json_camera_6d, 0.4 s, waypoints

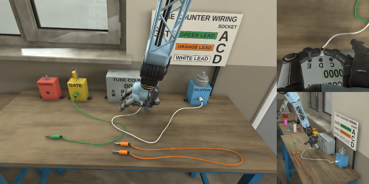R 13 64 802, -14 54 83, -99 -10 -10, 7, tips 0 -19 157, 30 95 176, 0 12 160, -30 95 176. Base. Camera 1342, 4 -84 -54
{"arm": {"position": [0.013, 0.064, 0.802], "rotation": [-0.028, 0.838, -0.546, -0.990, -0.098, -0.099], "gripper": 0.007, "thumb": [0.000, -0.019, 0.157], "index": [0.030, 0.095, 0.176], "middle": [0.000, 0.012, 0.160], "ring": [-0.030, 0.095, 0.176]}, "base": [0.000, 0.000, 0.000]}

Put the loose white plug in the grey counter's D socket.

{"arm": {"position": [0.013, 0.066, 0.804], "rotation": [-0.030, 0.838, -0.544, -0.991, -0.094, -0.091], "gripper": 0.000, "thumb": [0.000, -0.006, 0.149], "index": [0.030, 0.092, 0.177], "middle": [0.000, -0.009, 0.146], "ring": [-0.030, 0.092, 0.177]}, "base": [0.000, 0.000, 0.001]}
